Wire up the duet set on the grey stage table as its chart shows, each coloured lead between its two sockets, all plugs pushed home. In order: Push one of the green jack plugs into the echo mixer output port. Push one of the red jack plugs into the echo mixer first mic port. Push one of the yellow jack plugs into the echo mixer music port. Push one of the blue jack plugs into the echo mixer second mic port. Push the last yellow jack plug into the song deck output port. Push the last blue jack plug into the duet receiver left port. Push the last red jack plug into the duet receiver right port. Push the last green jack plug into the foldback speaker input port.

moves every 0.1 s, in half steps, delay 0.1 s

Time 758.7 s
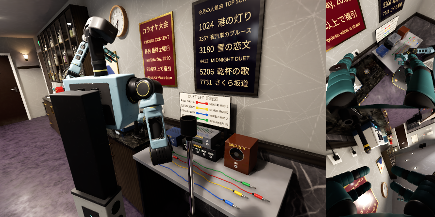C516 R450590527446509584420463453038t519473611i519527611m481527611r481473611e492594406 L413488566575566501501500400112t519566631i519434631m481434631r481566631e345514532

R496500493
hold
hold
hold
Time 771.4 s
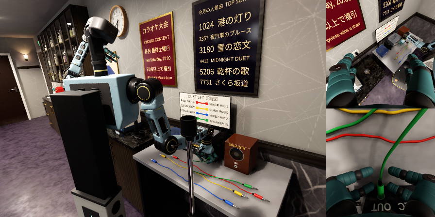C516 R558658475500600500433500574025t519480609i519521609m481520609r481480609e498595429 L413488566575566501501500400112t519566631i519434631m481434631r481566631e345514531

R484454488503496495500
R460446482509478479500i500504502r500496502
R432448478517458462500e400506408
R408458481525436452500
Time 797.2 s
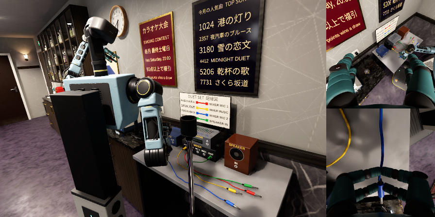C516 R492646490489596526410501457000t519495608i519507608m481511607r481489607e487592399 L413488566575566501501500400112t519566631i519434631m481434631r481566631e345514532

R610480471513606519500e432492491
R605502466496606516500e440504524
R601522467481604513500e456516555
R598542472462596512500e486528588
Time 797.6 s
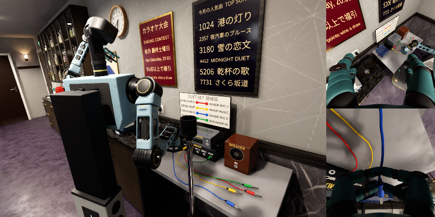C516 R509641487497591540401493509000t519495608i519506608m481511607r481489607e478590396 L413488566575566501501500400112t519566631i519434631m481434631r481566631e345514532

R594556480450586513500e515534614
R583560486444574517500
R573558493446562516500
R558548501460544513500
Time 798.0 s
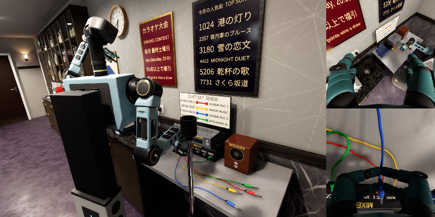C516 R522647484504597523414492550000t519495608i519506608m481511607r481489607e478595410 L413488566575566501501500400112t519566631i519434631m481434631r481566631e345514532

R544540511475528509500
R528526511
R517516508
hold
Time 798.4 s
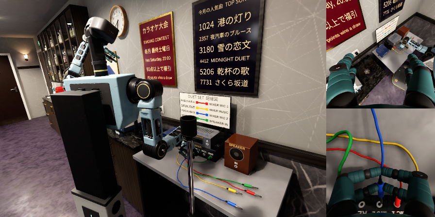C516 R532656484500600501429499570000t519495608i519506608m481511607r481489607e485597423 L413488566575566501501500400112t519566631i519434631m481434631r481566631e345514531

hold
hold
hold
R508506506499504498500
R516510514499506498500
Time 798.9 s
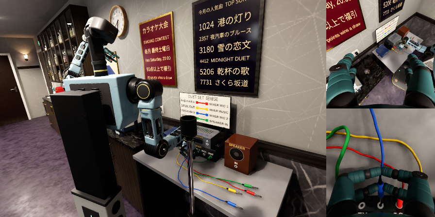C516 R533657485500600500430500571000t519495608i519506608m481511607r481489607e486597424 L413488566575566501501500400112t519566631i519434631m481434631r481566631e345514531

R524512521
R526506522502506499500
R526502522
R526500522
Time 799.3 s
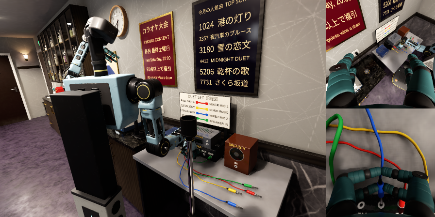C516 R535658487500600500431500573000t519495608i519506608m481511607r481489607e488596427 L413488566575566501501500400112t519566631i519434631m481434631r481566631e345514531

R525500524500500500500
R527500524
R527498526
R527498524
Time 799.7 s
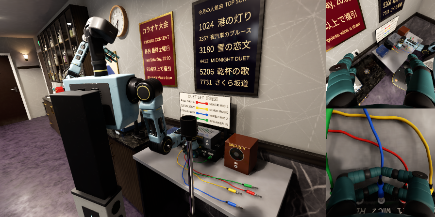C516 R538658490500600500432500574000t519495608i519506608m481511607r481489607e492596431 L413488566575566501501500400112t519566631i519434631m481434631r481566631e345514531

R525498523
R519500516
R508500506
R501498498
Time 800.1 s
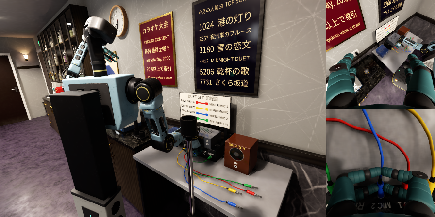C516 R541658493501600500432500573000t519495608i519506608m481511607r481488607e495595434 L413488566575566501501500400112t519566631i519434631m481434631r481566631e345514532

R499500496
R499500496
hold
hold
